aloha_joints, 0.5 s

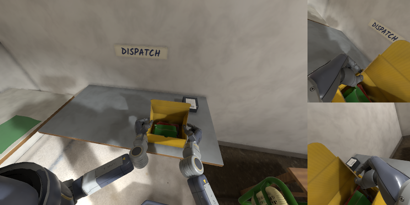R joints -13 -7 -14 109 -56 -45 134, 516 -101 171, 83 46 -32, 48 -88 0, 0, tips 14 36 125, 17 55 126, 7 45 65, -10 42 57, -22 41 52. L joints 68 27 -117 109 -47 -66 155, 517 110 171, 83 -45 -32, -48 -88 0, 0, tips 13 -35 125, 17 -54 126, 7 -44 64, -10 -42 57, -21 -41 52. Torso joints 619. Base. Head 10 42. Camera 114 15 687, 73 13 -67, 17 -98 0
[1.189, 0.470, -2.039, 1.903, -0.828, -1.158, 2.712, 0.00, 0.013, -0.035, 0.125, 0.017, -0.054, 0.126, 0.007, -0.044, 0.064, -0.010, -0.042, 0.057, -0.021, -0.041, 0.052, -0.232, -0.129, -0.240, 1.898, -0.982, -0.778, 2.339, 0.00, 0.014, 0.036, 0.125, 0.017, 0.055, 0.126, 0.007, 0.045, 0.065, -0.010, 0.042, 0.057, -0.022, 0.041, 0.052, 0.619, 0.000, 0.000, 0.000, 0.175, 0.735]

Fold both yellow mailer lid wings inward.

[1.197, 0.481, -2.049, 1.900, -0.808, -1.147, 2.709, 0.00, 0.019, -0.048, 0.121, 0.019, -0.041, 0.121, 0.007, -0.045, 0.064, -0.010, -0.042, 0.058, -0.021, -0.041, 0.052, -0.229, -0.137, -0.233, 1.890, -0.972, -0.756, 2.329, 0.01, 0.017, 0.049, 0.121, 0.019, 0.040, 0.121, 0.007, 0.045, 0.064, -0.010, 0.042, 0.057, -0.021, 0.041, 0.053, 0.619, 0.000, 0.000, 0.000, 0.175, 0.735]
